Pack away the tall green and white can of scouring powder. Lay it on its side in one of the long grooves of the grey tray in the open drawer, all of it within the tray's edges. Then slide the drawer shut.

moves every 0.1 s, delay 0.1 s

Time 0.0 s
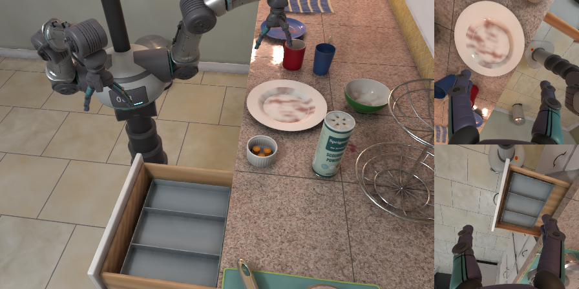C547 R435630407500600500598500519083t500450596i508549597m492549597e400610443 L541633476500600500402500481083t500550596i508451597m492451597e487605468

hold
L502503496498499499500
L505507490494497497500
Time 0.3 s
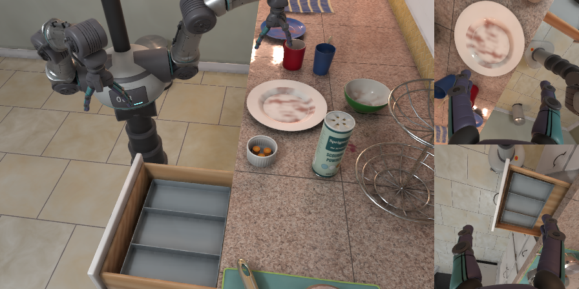C547 R435630407500600500598500519083t500450596i508549597m492549597e400610443 L541633476500600500402500481083t500550596i508451597m492451597e487605468

L509512484490496495500
L511516480487495493500
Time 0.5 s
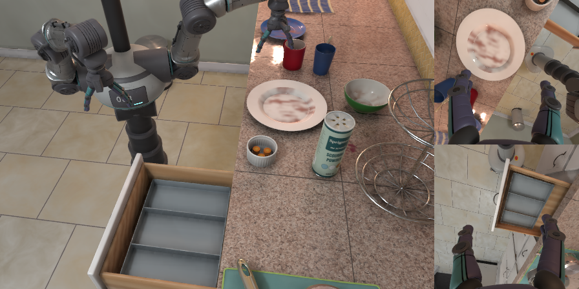C547 R435630407500600500598500519083t500450596i508549597m492549597e400610443 L543636472504600492403502478083t500550596i508451597m492451597e487605467

L512517478485495492500
L512517477484495492500
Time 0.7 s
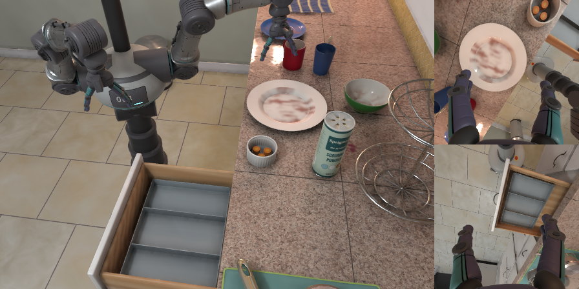C547 R435630407500600500598500519083t500450596i508549597m492549597e400610443 L545639468508598484403504475083t500550596i508451597m492451597e487605467

L512517478484495492500
L512517478484495492500
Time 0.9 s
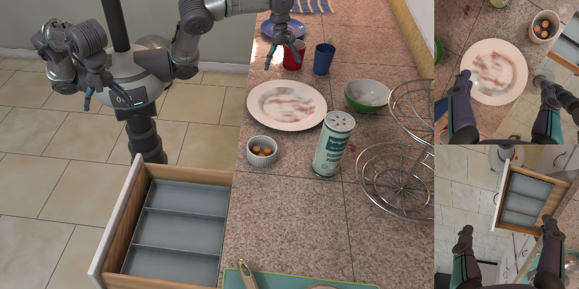C547 R435630407500600500598500519083t500450596i508549597m492549597e400610443 L547643463515595473405506470083t500550596i508451597m492451597e486605467

L512517478484495492500e501501498
L511517479484495493500e502501498
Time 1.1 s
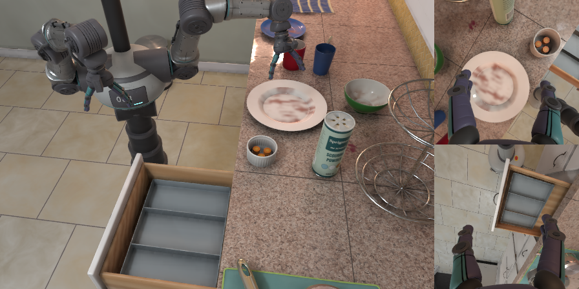C547 R435630407500600500598500519083t500450596i508549597m492549597e400610443 L550647457521590462406508466083t500550596i508451597m492451597e486605467

L511517480484496493500
L511516480484496492500
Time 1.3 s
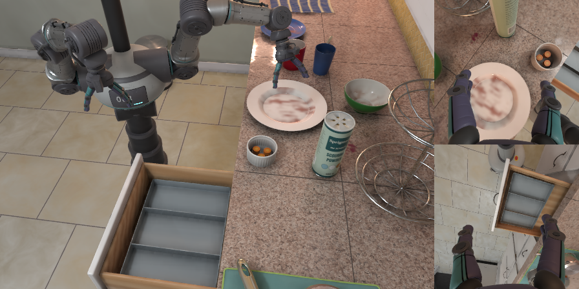C547 R435630406500600500598500519083t500450596i508549597m492549597e400610443 L553651451528582450408508461083t500550596i508451597m492451597e487605467

L511516479484496492500e507501503
L510516479484497492500e510504498
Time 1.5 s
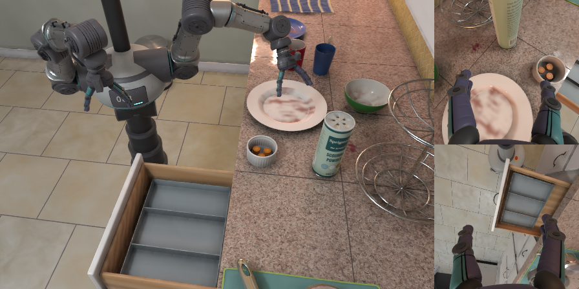C547 R435630407500600500598500519083t500450596i508549597m492549597e400610443 L555654448533576443410508458083t500550596i508451597m492451597e487605467

L511515480484497492500e512505499
L511515481484497493500e515505503
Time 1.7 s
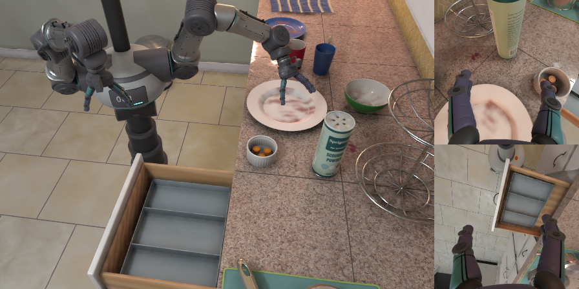C547 R435630406500600500598500519083t500450596i508549597m492549597e400610443 L558658442539564434411507454083t500550596i508451597m492451597e491606467

L510515481484497493500
L510514481484497492500
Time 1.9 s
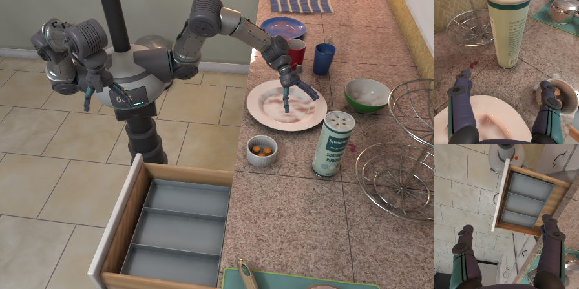C547 R435630407500600500598500519083t500450596i508549597m492549597e400610443 L560661438544554428413506452083t500550596i508451597m492451597e495608468

L510514481483497492500
L510514482483497493500
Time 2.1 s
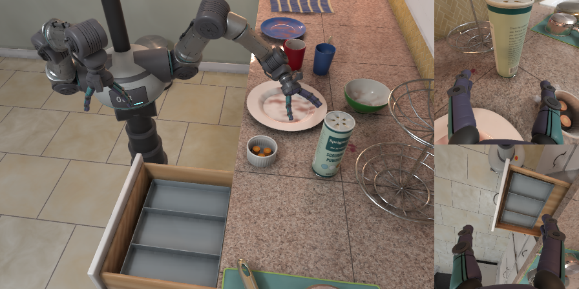C547 R435630407500600500598500519083t500450596i508549597m492549597e400610443 L561663435547545424414505450083t500550596i508451597m492451597e497608468

L509513484485497493500
L508512485487497493500
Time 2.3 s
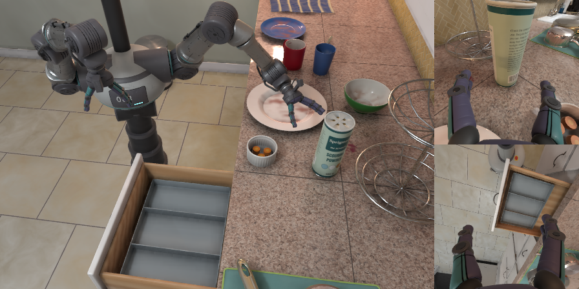C547 R435630407500600500598500519083t500450596i508549597m492549597e400610443 L563666431550533420415502447083t500550596i508451597m492451597e502612467

L506509488489498494500
L505507491491498496500
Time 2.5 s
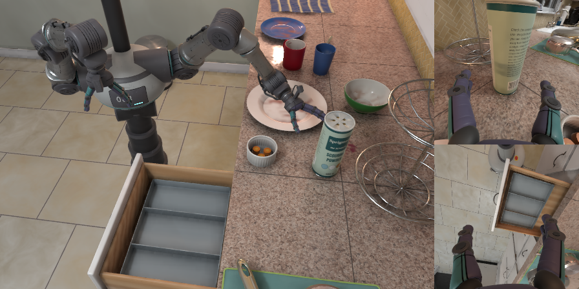C547 R435630406500600500598500519083t500450596i508549597m492549597e400610443 L565669427553523419416502445083t500550596i508451597m492451597e505615465

L503504495494499498500e510507502
L501501498e505503504
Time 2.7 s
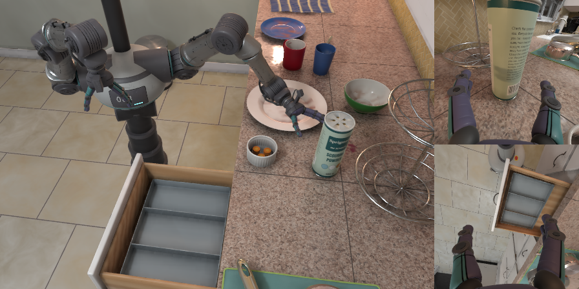C547 R435630407500600500598500519083t500450596i508549597m492549597e400610443 L566670426555517418417500444083t500550596i508451597m492451597e508618464

hold
hold
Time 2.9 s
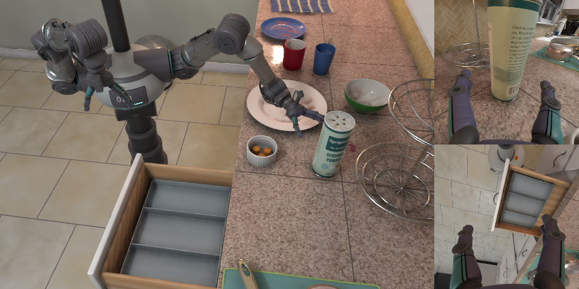C547 R435630407500600500598500519083t500450596i508549597m492549597e400610443 L566670425555516418417500445083t500550596i508451597m492451597e509619465

hold
hold
L508501489
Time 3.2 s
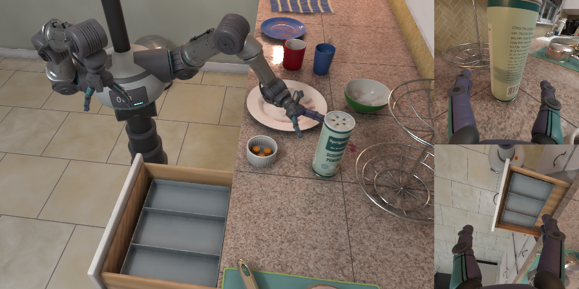C547 R435630407500600500598500519083t500450596i508549597m492549597e400610443 L566670425555516418417500445083t500550596i508451597m492451597e509619465

L515503477
L519505471
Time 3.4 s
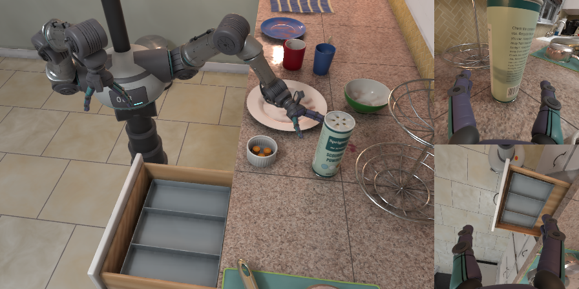C547 R435630407500600500598500519083t500450596i508549597m492549597e400610443 L567670424555516418417500445083t500550596i508451597m492451597e510620465

L520505470
L517503476
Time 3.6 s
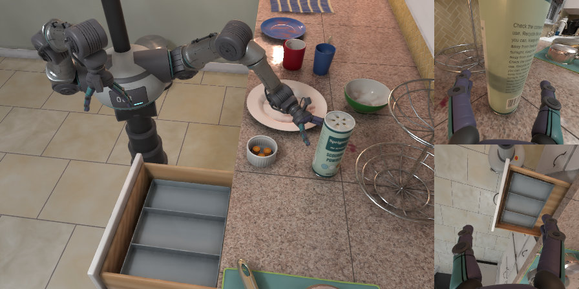C547 R435630406500600500598500519083t500450596i508549597m492549597e400610443 L571671417555516418417500445083t500550596i508451597m492451597e511623462

L512502483
L506501491
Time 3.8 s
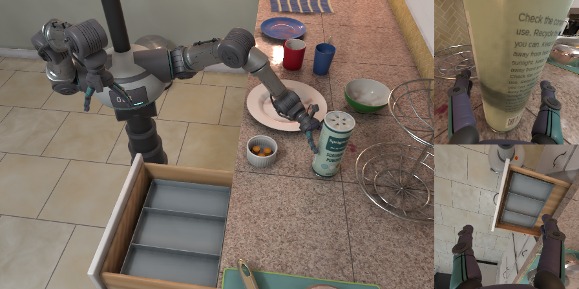C547 R435630406500600500598500519083t500450596i508549597m492549597e400610443 L575672411555516418417500445083t500550596i508451597m492451597e513627460

hold
hold
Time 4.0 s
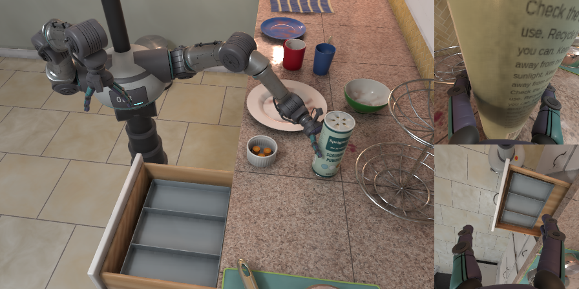C547 R435630406500600500598500519083t500450596i508549597m492549597e400610443 L576673409555516418417500445083t500550596i508451597m492451597e514629459

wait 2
L500500499t500498500i500502500m500502500
L501500499t500495500i500505500m500505500
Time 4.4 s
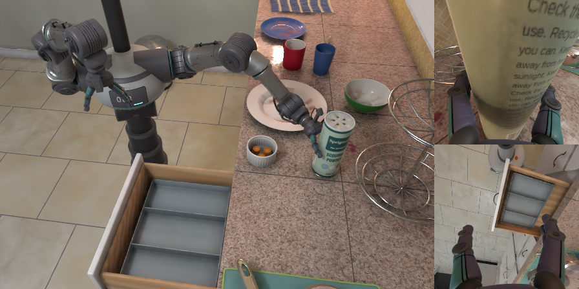C547 R435630406500600500598500519083t500450596i508549597m492549597e400610443 L576673409555516418417500445083t500550596i508451597m492451597e514629459

L501500499t500495500i500505500m500505500
Lt500495500i500504500m500504500
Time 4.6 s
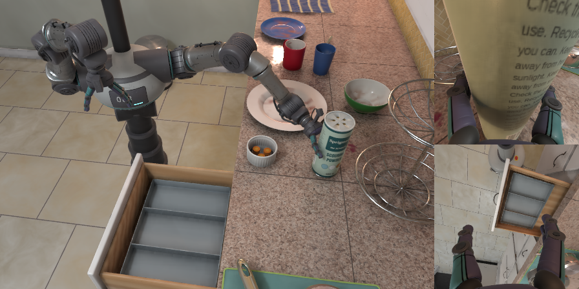C547 R435630406500600500598500519083t500450596i508549597m492549597e400610443 L577673409555516418417500445083t500548596i508453597m492453597e514630459

Lt500496500i500504500m500504500
Lt500496500i500504500m500504500
Li500504500m500504500
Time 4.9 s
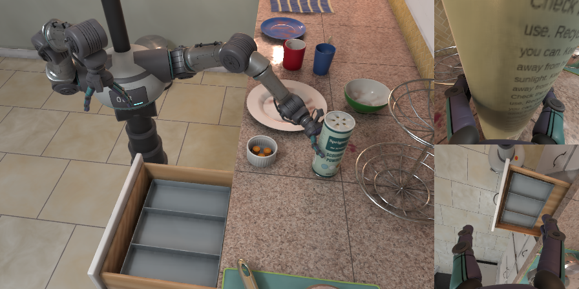C547 R435630407500600500598500519083t500450596i508549597m492549597e400610443 L577673408555516418417500445073t500543596i508458597m492458597e514630459

Lt500497500i500504500m500504500
Li500504500m500504500
Lt500502500i500504500m500499500
Lt500494501i500504501m500505501
Lt500478500i500515500m500516500
Lt500464495i500525498m500527498
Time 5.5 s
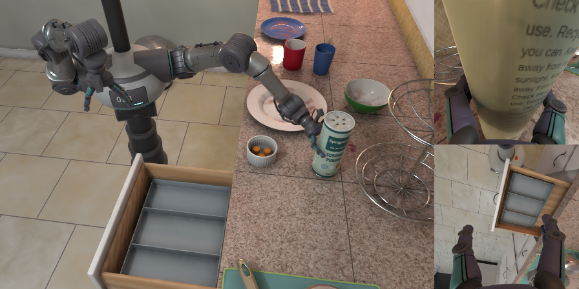C547 R435630407500600500598500519083t500450596i508549597m492549597e400610443 L577673408555516418417500445069t500542596i508462597m492461597e514630459

Lt500462493i500530497m500530497
Lt500463491i500531495m500532495
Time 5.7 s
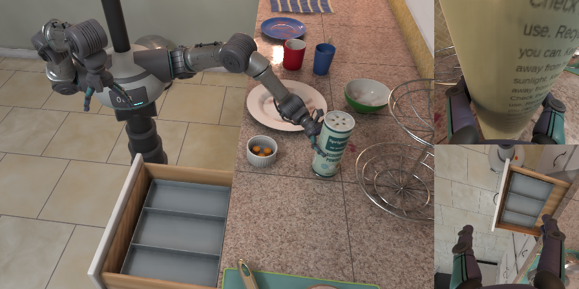C547 R435630406500600500598500519083t500450596i508549597m492549597e400610443 L577673408555516418417500445063t500537596i508463597m492462597e514630459

L500497501500500499500
L500486501502502498500
L499472500504505497500
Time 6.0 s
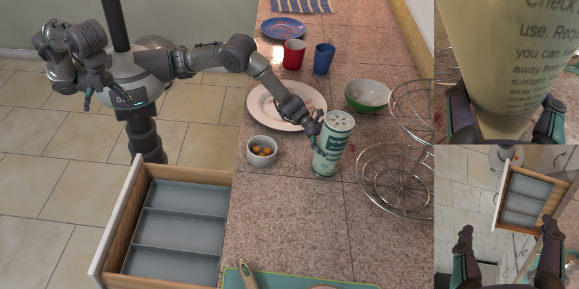C547 R435630406500600500598500519083t500450596i508549597m492549597e400610443 L577673408555516418417500445062t500537596i508463597m492462597e514630459

L495461499507508495500
L490458498510511493500
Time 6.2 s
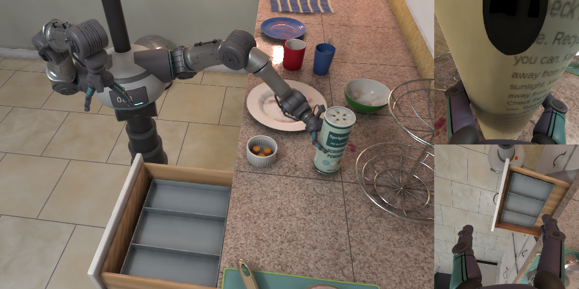C547 R435630406500600500598500519083t500450596i508549597m492549597e400610443 L577666408551518416414505449062t500537596i508463597m492462597e512624461

L481467496512513492500
L471478493512513492500
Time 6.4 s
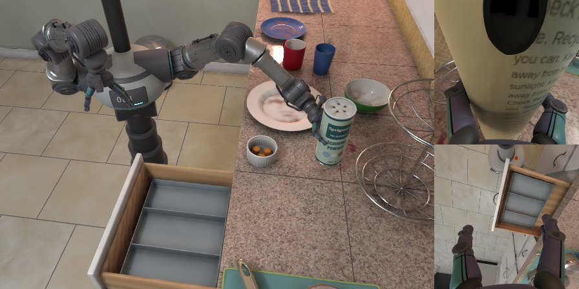C547 R435630406500600500598500519083t500450596i508549597m492549597e400610443 L575659408546521414411511455062t500537596i508463597m492462597e510622463

L463487491512513492500
L458492489512513492500
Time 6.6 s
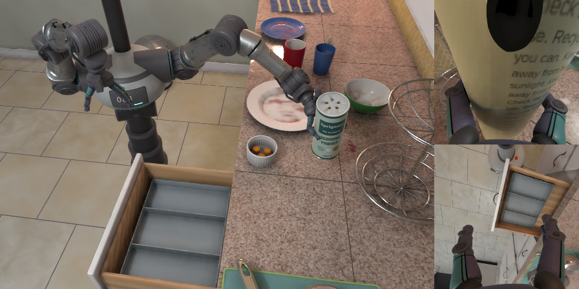C547 R435630406500600500598500519083t500450596i508549597m492549597e400610443 L569654407539526412409521465062t500537596i508463597m492462597e506617463

L455495488512514493500e470486491
L453497487513514493500
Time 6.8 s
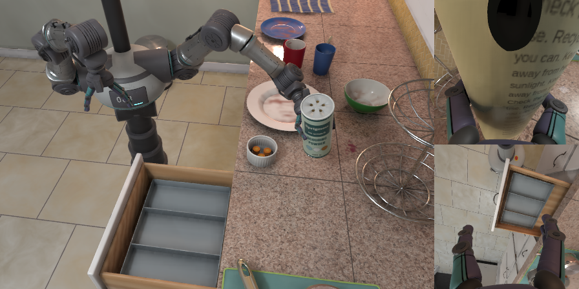C547 R435630406500600500598500519083t500450596i508549597m492549597e400610443 L560653405533531411407529476062t500537596i508463597m492462597e500614462

L452499487513513493500
L451499488512513493500
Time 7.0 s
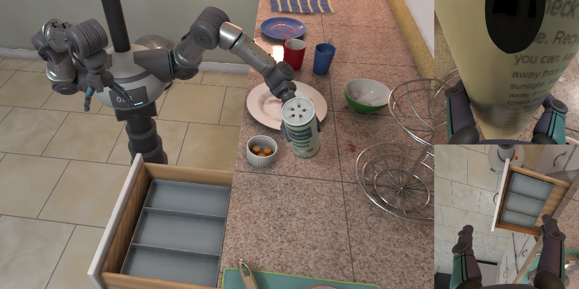C547 R435630406500600500598500519083t500450596i508549597m492549597e400610443 L550653402525538411407536489063t500537596i508463597m492462597e493611460

L451499488512513492500
L452500487512513492500
